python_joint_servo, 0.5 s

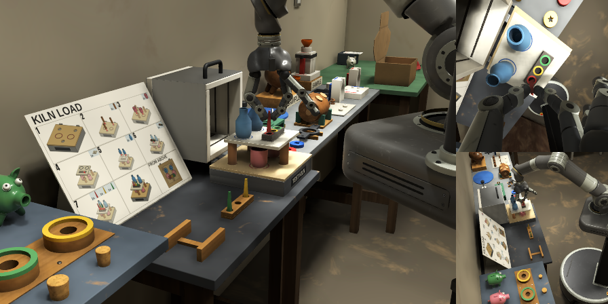R joints -22 43 -34 92 9 63 79, 650 -30 198, -1 -2 -100, -45 -89 3, 4, tips 0 -15 176, 30 116 164, 0 12 178, -30 117 163. Torso joints 832. Base. Camera -431 701 534, 83 -46 -32, -49 -87 0
arm.servo_j([-0.376, 0.745, -0.587, 1.613, 0.157, 1.099, 1.377])
arm.gripper.move(0.004)
arm.move_thumb(0.000, -0.015, 0.176)
arm.move_index(0.030, 0.116, 0.164)
arm.move_middle(0.000, 0.012, 0.178)
arm.move_ring(-0.030, 0.117, 0.163)
torso.move(0.832)
base.move(0.000, 0.000, 0.000)

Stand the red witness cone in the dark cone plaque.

arm.servo_j([-0.371, 0.745, -0.576, 1.611, 0.152, 1.093, 1.350])
arm.gripper.move(0.000)
arm.move_thumb(0.000, -0.015, 0.175)
arm.move_middle(0.000, 0.010, 0.177)
arm.move_ring(-0.030, 0.116, 0.164)
